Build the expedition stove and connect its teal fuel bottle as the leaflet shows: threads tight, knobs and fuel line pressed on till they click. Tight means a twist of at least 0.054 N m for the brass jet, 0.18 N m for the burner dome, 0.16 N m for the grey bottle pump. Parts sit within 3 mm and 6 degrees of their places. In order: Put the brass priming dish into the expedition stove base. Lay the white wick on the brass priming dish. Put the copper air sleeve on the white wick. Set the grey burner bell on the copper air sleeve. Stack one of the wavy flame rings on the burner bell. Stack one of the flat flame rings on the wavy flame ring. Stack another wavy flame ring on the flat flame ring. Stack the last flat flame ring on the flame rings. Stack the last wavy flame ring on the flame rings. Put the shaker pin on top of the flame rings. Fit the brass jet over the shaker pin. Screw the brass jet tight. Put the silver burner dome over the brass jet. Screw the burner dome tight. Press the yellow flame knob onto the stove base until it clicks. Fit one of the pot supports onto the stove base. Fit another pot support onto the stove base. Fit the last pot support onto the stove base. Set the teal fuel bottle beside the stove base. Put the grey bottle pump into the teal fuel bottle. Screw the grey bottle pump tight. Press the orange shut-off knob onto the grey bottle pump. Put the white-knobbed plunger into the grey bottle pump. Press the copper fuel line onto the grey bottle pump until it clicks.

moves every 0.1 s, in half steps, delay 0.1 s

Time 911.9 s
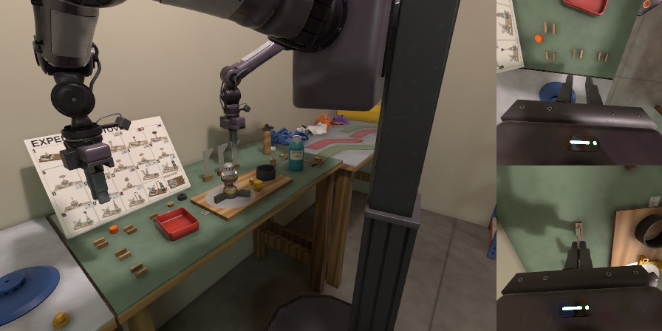C521 R481581519500600500574500433002e544471528 L416565374500600500578500437022e463470322

hold
R503468501e502482499
R505442496500498500500e509464501
R517448470500484500500e508464499
R529470442500472500500
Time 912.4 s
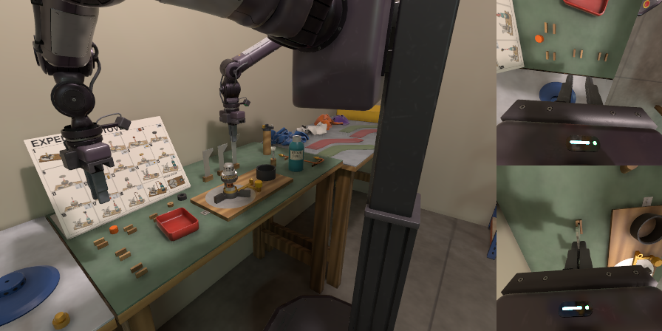C521 R482573518500600500576500435002e546467529 L416565374500600500578500437022e463469322

R530478433500468500500
R526480432500466500500
R521484432500464500500
R517486432500466500500
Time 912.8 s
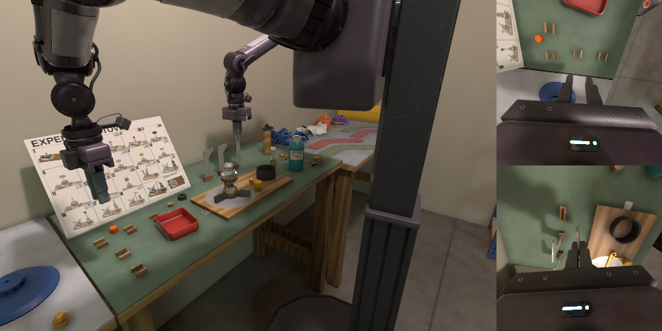C521 R488569503500600501590501456002e547462529 L416565374500600500578500437022e463469322

R512488431499466498500
R506488431499466498500
R499490434498466501500e464488473
R492494434498466501500
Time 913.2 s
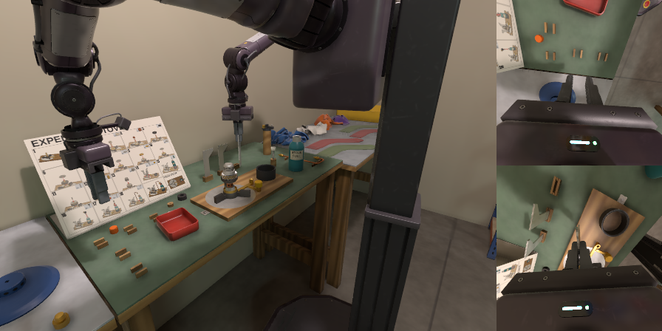C521 R489566487500600500598500481002e542460525 L416565374500600500578500437022e463469322

R486496435500466500500
R477498434500466500500
R471500436498468501500
R470502437498468501500
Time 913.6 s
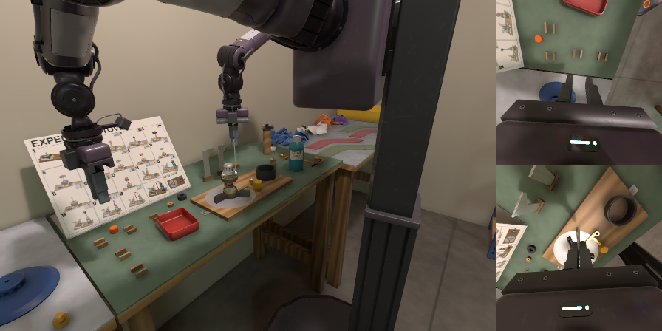C521 R484566473500600500600500508002e533459517 L416565374500600500578500437022e463469323

R468502439501468502500e454498447
R471504447501472502500
R484512470500484500500
R499518492500494500500
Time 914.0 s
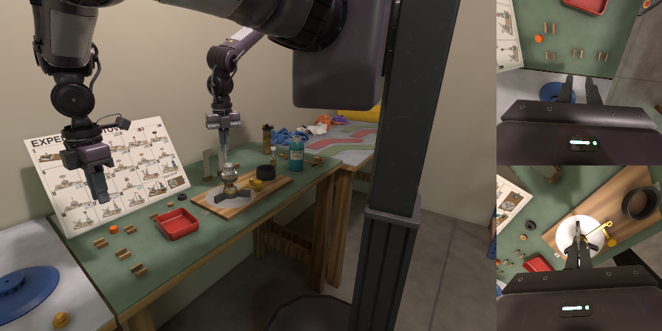C521 R477567460500600500595500530002e523459506 L416565374500600500578500437022e463469323

R503512503
R503504503
hold
hold
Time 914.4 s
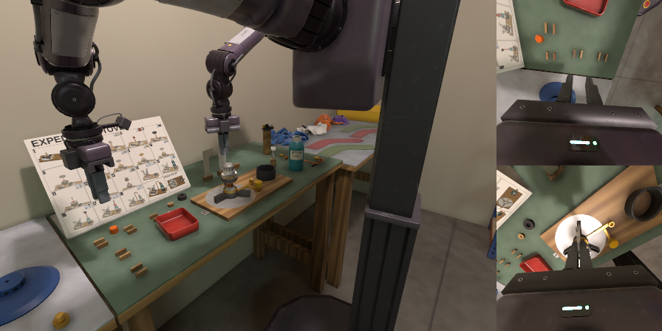C521 R477570460500600500595500531002e522461505 L416565374500600500577500437022e463469323

hold
hold
R504502500
R504506500
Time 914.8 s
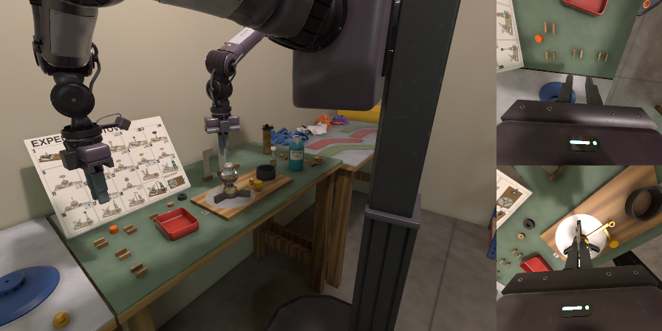C521 R477570460500600500595500531002e522461505 L416565374500600500578500437022e463469323

R502514499
R502520499
R503524501
R503522501
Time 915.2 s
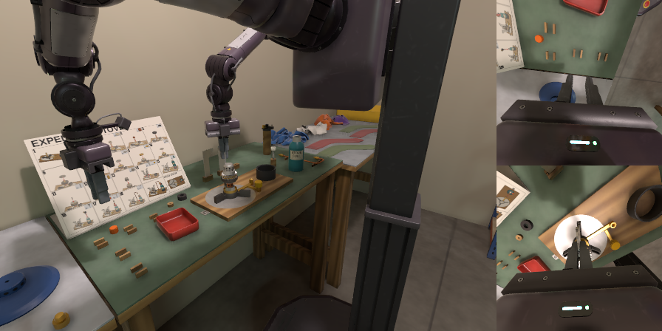C521 R477574460500600500595500531002e521463504 L416565374500600500578500437022e463469323

R503512501
hold
hold
R504498499500500500514
hold
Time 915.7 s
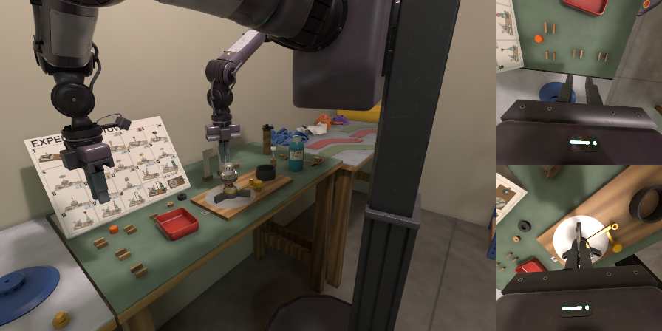C521 R477576460500600500595500531002e520465504 L416565374500600500578500437022e463469323

hold
hold
R503498501
hold
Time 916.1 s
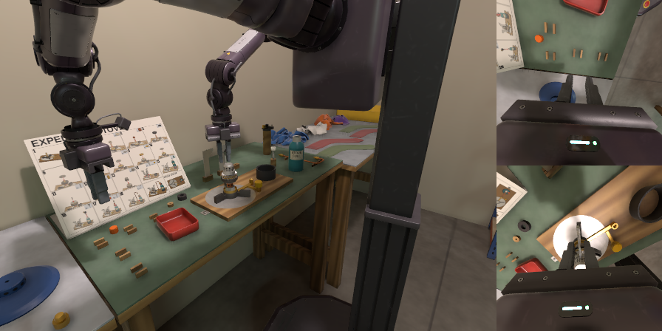C521 R477576460500600500595499531016e520465504 L416565374500600500578500437022e463469323

R503494501
R503464501
R500436506499504503500
R482444530500516500500e514468510
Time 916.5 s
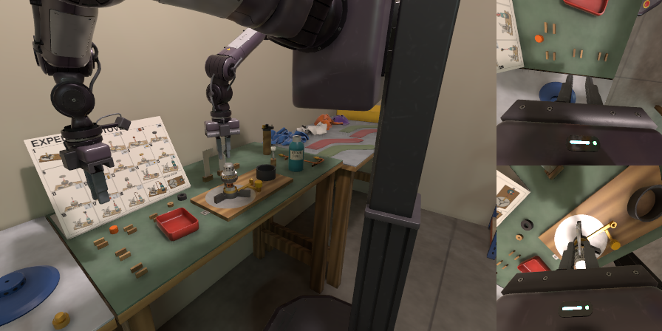C521 R476571460500600500595500531016e521463505 L416565374500600500578500437022e463469323

R460468558500526500500e508486505
R448490571500532500500e502506506
R447506574500536500504e494522500
R448516571500536500500e490526495
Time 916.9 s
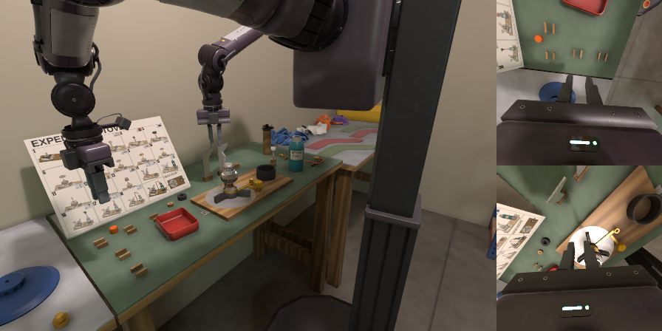C521 R467565472500600500599500510016e524460507 L416565374500600500578500437022e463469323

R450518570500534500500e485528489
R458516559501528502500
R468512546501526502500
R484506525500544500500
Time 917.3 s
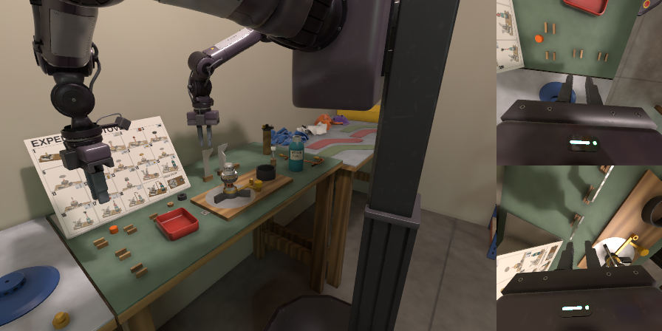C521 R456569487500600500599500486020e521465506 L416565374500600500578500437022e463469322

R498502507500562500500
R504498500501570502500
R504500500501566502500
R505510502500540500500
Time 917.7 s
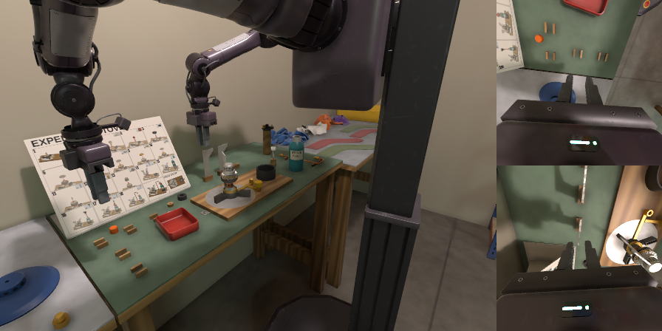C521 R455570488500600500582500442020e521470507 L416565374500600500578500437022e463469322

R503520501500514500500
R502514499
hold
hold
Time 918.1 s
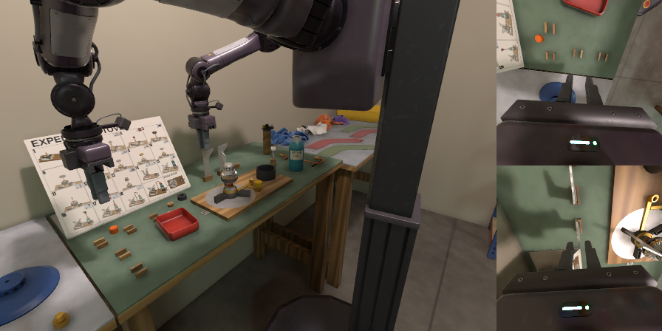C521 R454573489500600500574500433020e521473507 L416565374500600500578500437022e463469322

hold
hold
R505514502
R505530507
R504536505
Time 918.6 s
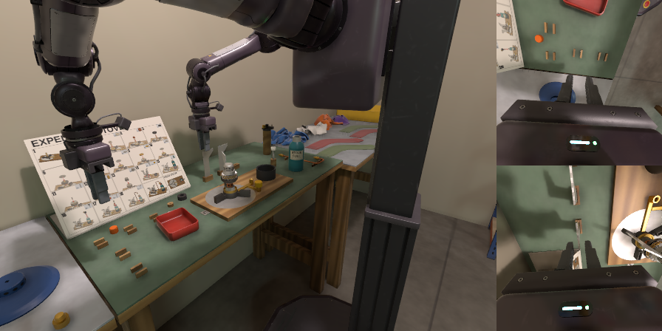C521 R455575489500600500574500433020e521474507 L416565374500600500578500437022e463469322

R505534502e491520488
R504520500e491508488
hold
hold
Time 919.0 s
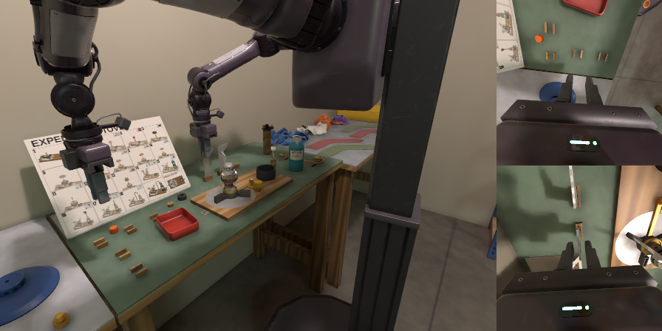C521 R455581490500600500574500433020e520477506 L416565374500600500578500437022e463469322

R504498499500498500480
hold
hold
hold
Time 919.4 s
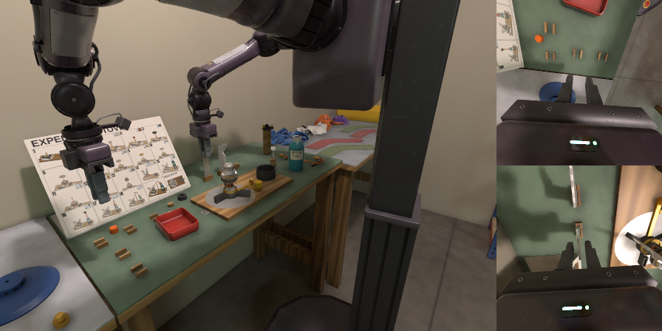C521 R455581489500600500575500434020e520477506 L416565374500600500578500437022e463469322

hold
hold
hold
hold
R504468500
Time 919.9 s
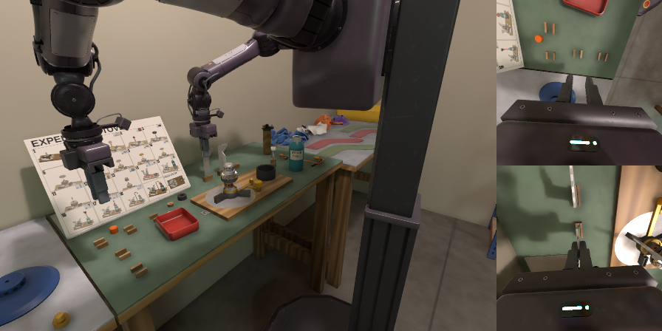C521 R455581489500600500575500434002e520477506 L416565374500600500578500437022e463469322

R502440495500498500500
R497440463500488500500
R493456426500476500500
R493462408500468500500
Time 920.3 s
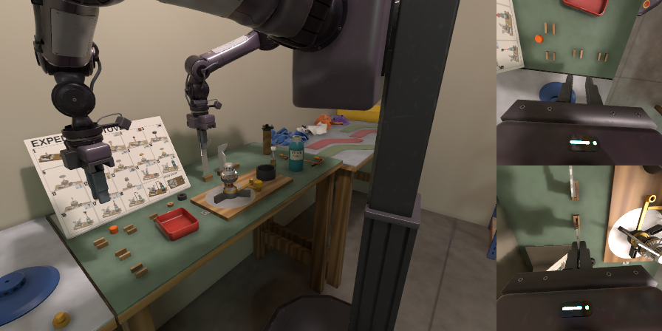C521 R454571484500600500579500439002e520472506 L416565374500600500578500437022e463469322

R496464405500466500500
R508468409500466500500
R523472414500466500500e486476463
R536474420500466500500e491476471
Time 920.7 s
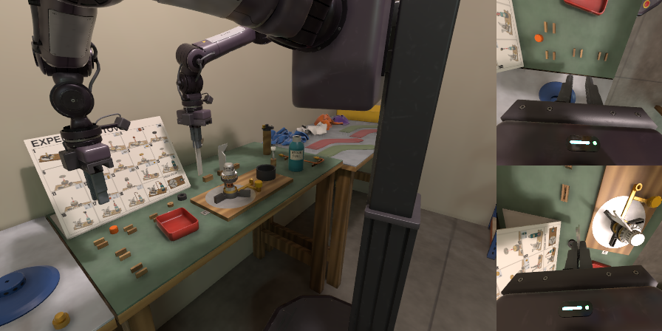C521 R454563462500600500592500461002e515468497 L416565374500600500578500437022e463469322

R547480422498466501500e494482479
R559484424498466501500
R566488430500466500500
R560492445500472500500
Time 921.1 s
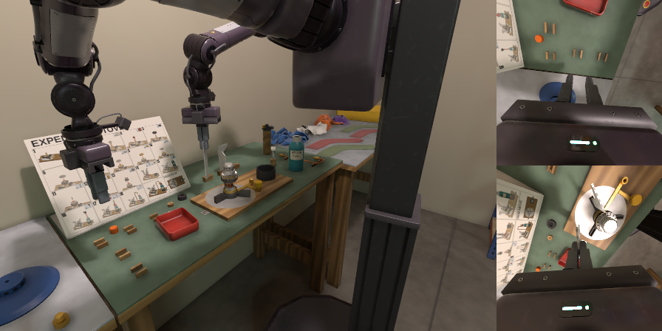C521 R464559445499600500599501487002e515462493 L416565374500600500578500437022e463469322

R546494459499472498500
R526496479499444498500
R511498494500414500500e500472483
R505498502500400500500e501468480
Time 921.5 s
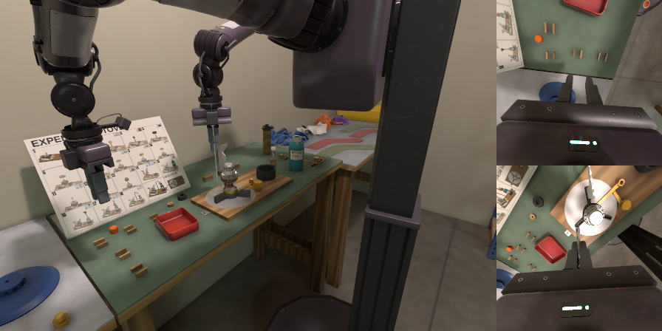C521 R472559437500600500597500524002e515460491 L416565374500600500578500437022e463469323

R503498501500396500500
R504498500501396502500
R503498501501398502500e504468477
R503498501500398500500
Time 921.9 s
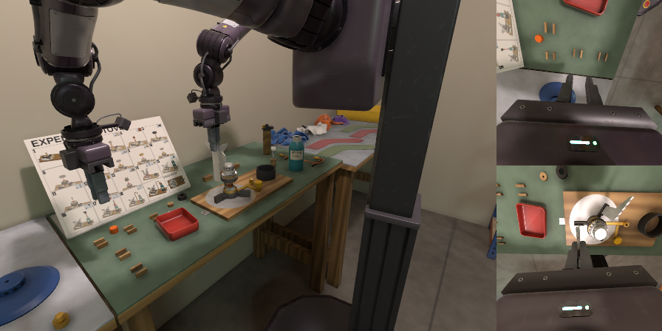C521 R472559438500600500550500586002e515453488 L416565374500600500578500437022e463469323

R503498501500396500500
R503498501498396501500
R504498500498398501500e503486484
R504498500500398500500e498500494
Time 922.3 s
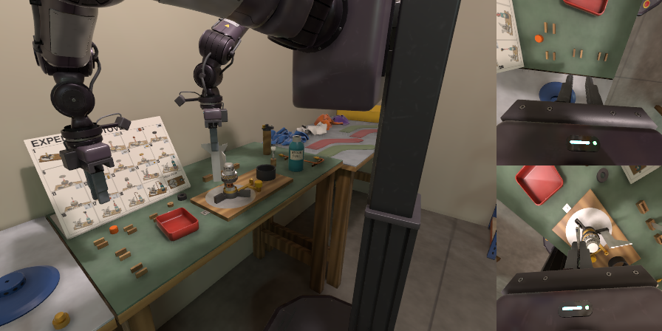C521 R472559438500600500473500596002e517446483 L416565374500600500578500437022e463469323

R503502501501404502500e496510500
R503524501500442500500e487528501
R503544501500480500500e481550505
R503548501e480556510
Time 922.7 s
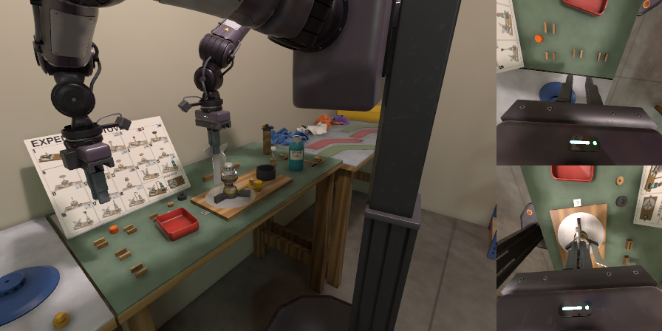C521 R472562438500600500426500567002e516448483 L416565374500600500578500437022e463469323

R503538501e485552512
R504520500
R504504500
hold
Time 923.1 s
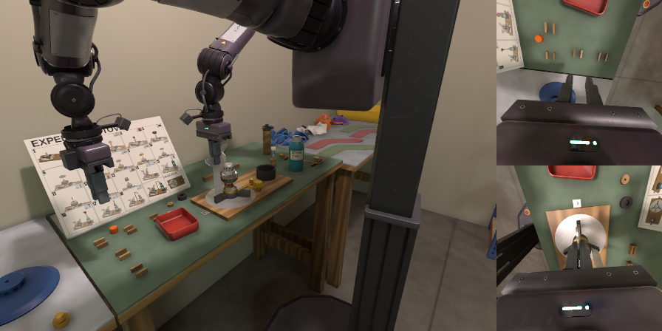C521 R472570438500600500426500567002e513457485 L416565374500600500578500437022e463469323

hold
R504502500
R503506501
R503514501
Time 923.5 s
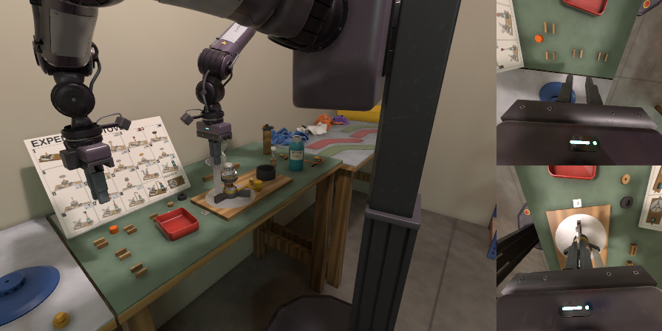C521 R472570438500600500426500567002e513457485 L416565374500600500578500437022e463469323

R504520500e494526500
R504522500e493534503
R503522501e494528502
R503512501e496520500
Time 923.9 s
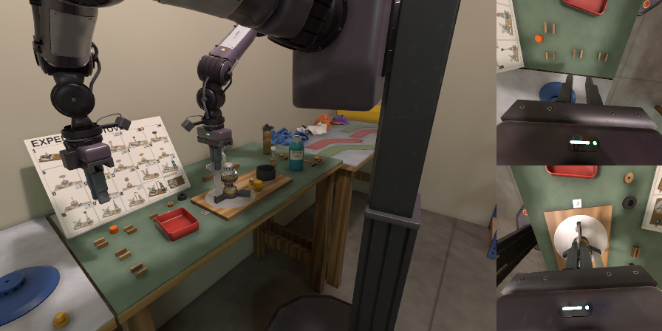C521 R472575438500600500426500567002e512462486 L416565374500600500578500437022e463469323

R504502500500498500500
hold
hold
R503498501500500500514
hold
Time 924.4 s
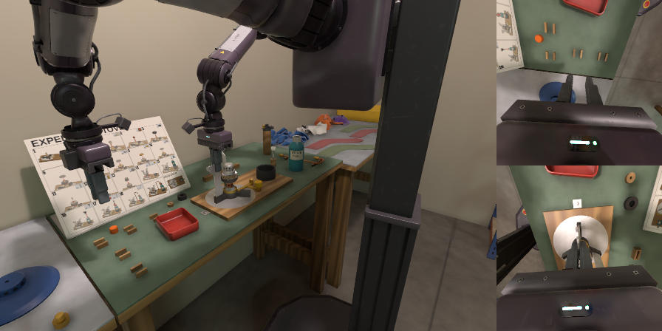C521 R472576438500600500425500566002e512464486 L416565374500600500578500437022e463469323

hold
hold
hold
hold
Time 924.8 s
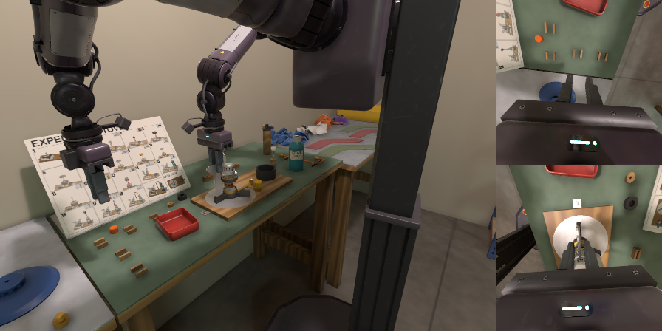C521 R472576438500600500425500566016e512464486 L416565374500600500578500437022e463469323

R504494499
R504464500
R503438507
R500444545
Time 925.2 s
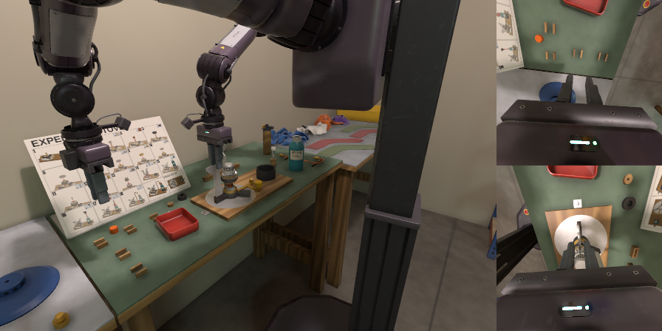C521 R472571438500600500425500566016e512462487 L416565374500600500578500437022e463469323

R499468582
R496486602
R495496607500500500504
R495498605
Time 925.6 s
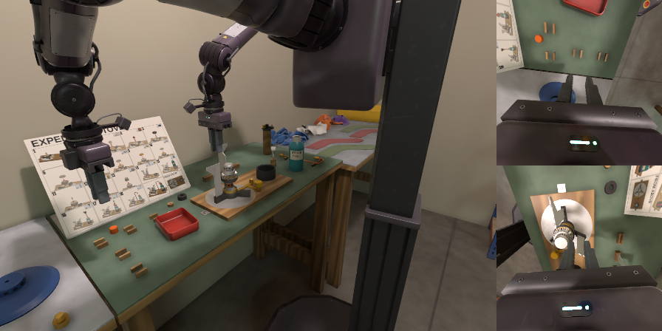C521 R471564456500600500425500566016e518456497 L416565374500600500578500437022e463469323

R496500602
R496504602
R495508605
R495512605e520526535
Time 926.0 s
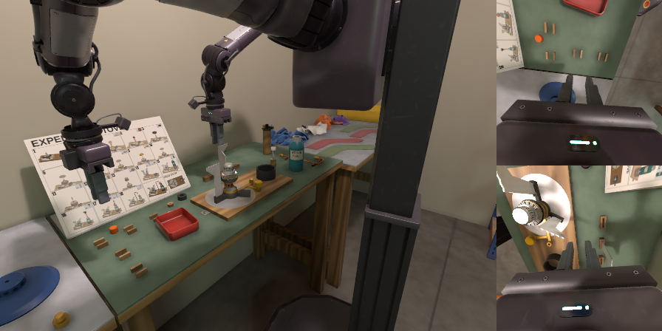C521 R470565479500600500425500566020e526454508 L416565374500600500578500437022e463469323

R496516602e522542541
R497518593e519538533
R499518575e510536522
R501520542e502534512
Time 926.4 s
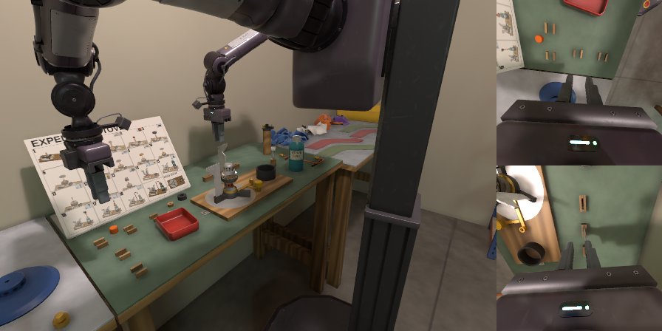C521 R468569501500600500425500566020e531461516 L416565374500600500578500437022e463469322

R502520512e494524500
R502512499
hold
hold
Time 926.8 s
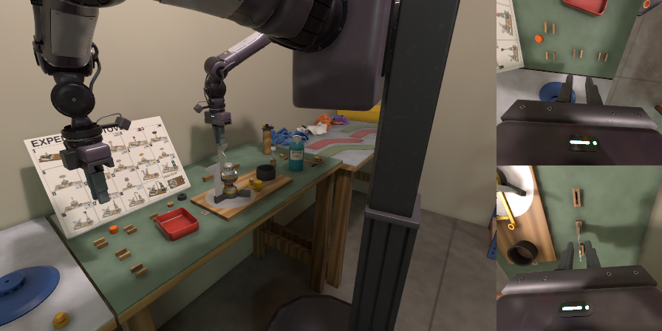C521 R468573504500600500425500566020e532465518 L416565374500600500578500437022e463469322

hold
R505514502500502500500
R506530504
R505538502
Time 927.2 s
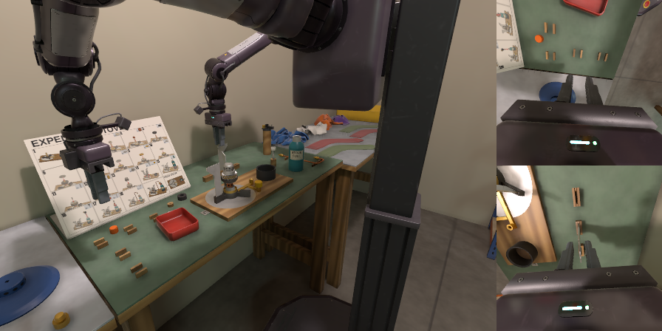C521 R468575504500600500426500567020e532466518 L416565374500600500578500437022e463469322

R503534501
R503518501
R504504500
hold
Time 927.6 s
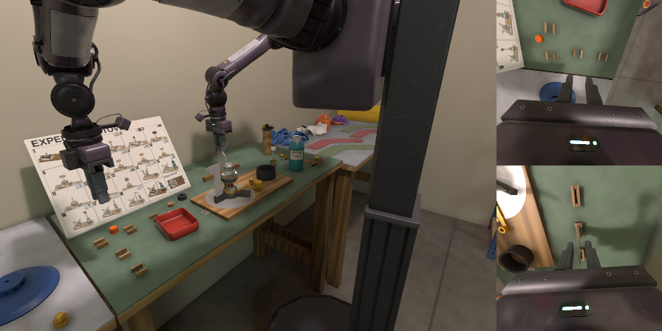C521 R468581504500600500426500567020e530470518 L416565374500600500578500437022e463469322

R504498500500502500480
R503498501
hold
hold
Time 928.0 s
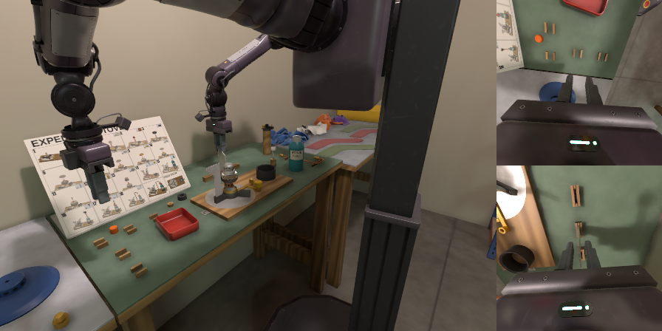C521 R468581504500600500426500568020e530470518 L416565374500600500578500437022e463469322

hold
hold
hold
hold
R503468501
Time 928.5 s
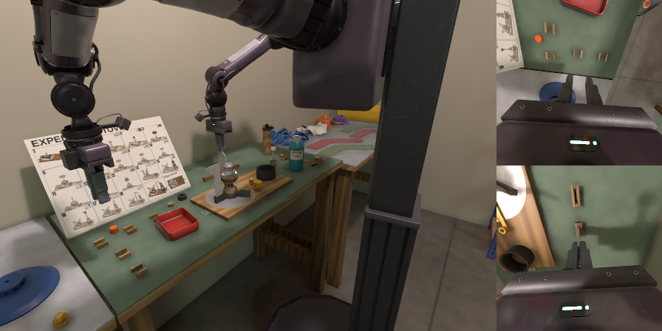C521 R468581504500600500426500568002e530470518 L416565374500600500578500437022e463469322

R510440498500502500500
R544444486500514500500
R581466471500526500500
R593474463500532500500
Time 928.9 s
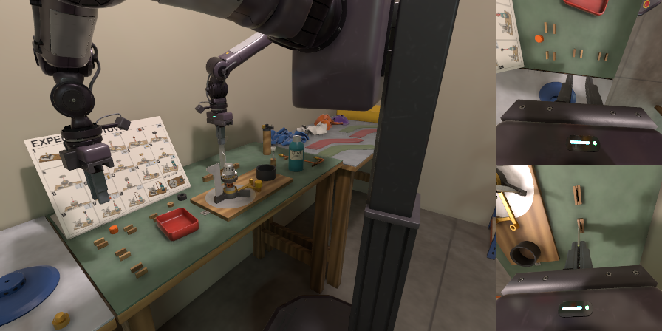C521 R472572503500600500430500571002e535465521 L416565374500600500578500437022e463469322

R593474458500534500500e550486530
R586472455500534500500e543486522
R577474449497534499500e531494514
R563476442497536499500
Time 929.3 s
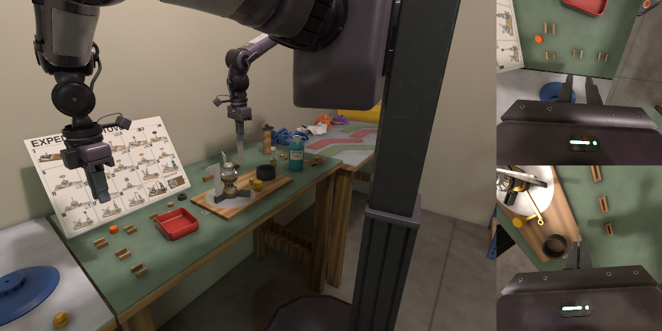C521 R492566494499600501450499587002e547461528 L417565374500600500578500437022e463469323

R551480436500536500500
R535490429499536498500
R517498421499536498500
R500502415500536500500
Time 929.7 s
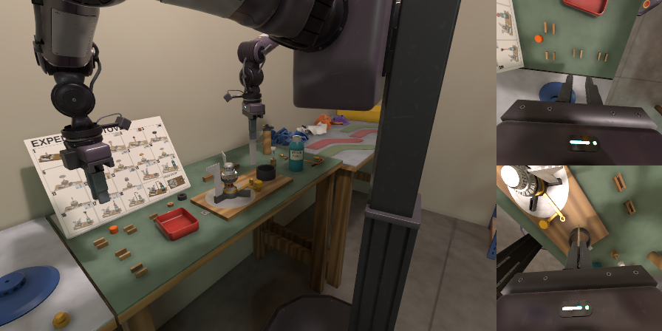C521 R503562479500600500476500597002e548462529 L416565374500600500578500437022e463469323

R487504409500536500500
R478506408498534501500e424514441
R473508407498534501500
R473512416498530501500
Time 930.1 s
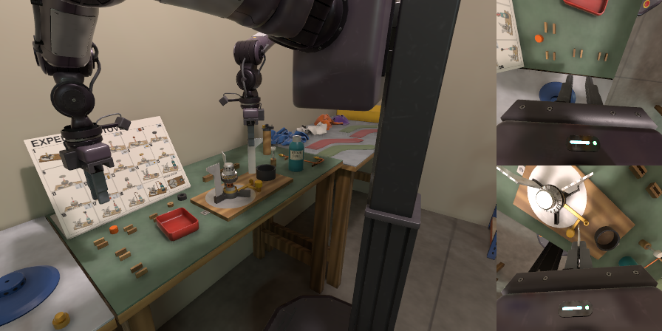C521 R500563459500600500503500600002e532465518 L416565374500600500578500437022e463469323

R476518432500524500500
R486522463500514500500
R498524490
R505514502499500503500
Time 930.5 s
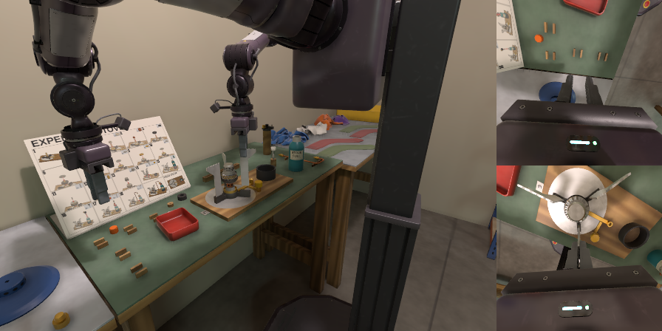C521 R494567444501600500521499598002e521470507 L416565374500600500578500437022e463469323

hold
R503498501
hold
hold
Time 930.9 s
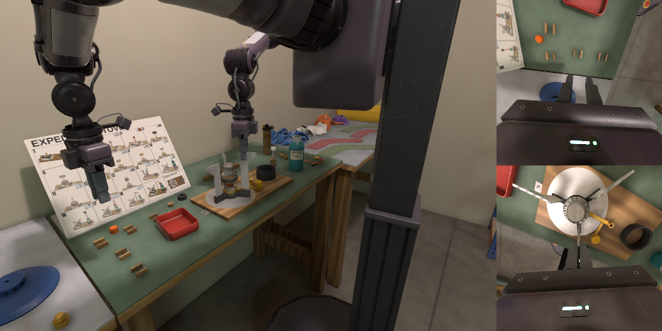C521 R494569445500600500521500598002e521471507 L416565374500600500577500437022e463469323

hold
R504502500
R504508500
R504516500
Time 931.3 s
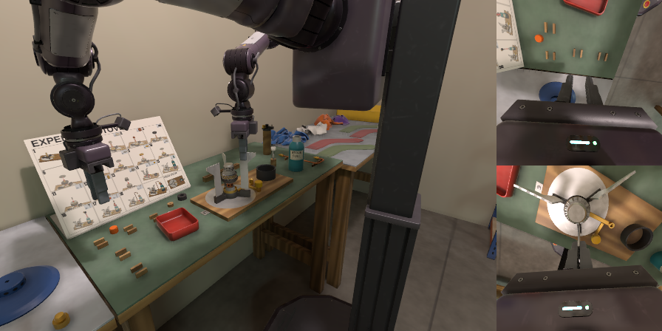C521 R494570445500600500521500598002e521471507 L416565374500600500578500437022e463469323

R503522501
R503524501
R504522500
R504512499
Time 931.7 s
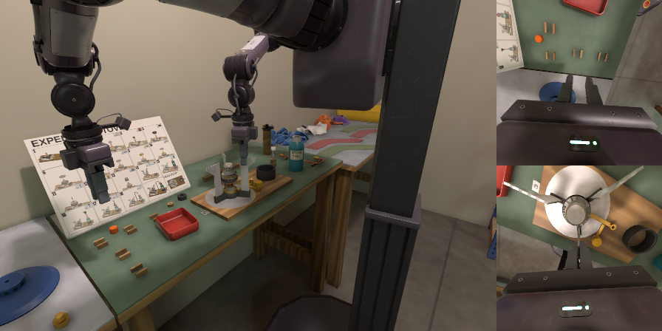C521 R494574445500600500521500598002e520474506 L416565374500600500578500437022e463469323

hold
hold
R503498501500500500514
hold
hold
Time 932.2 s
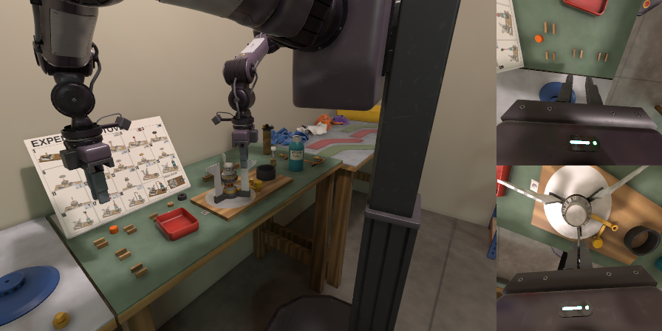C521 R494576445500600500521500598002e520475506 L416565374500600500578500437022e463469323

hold
R503494501
R503464501
R507436506
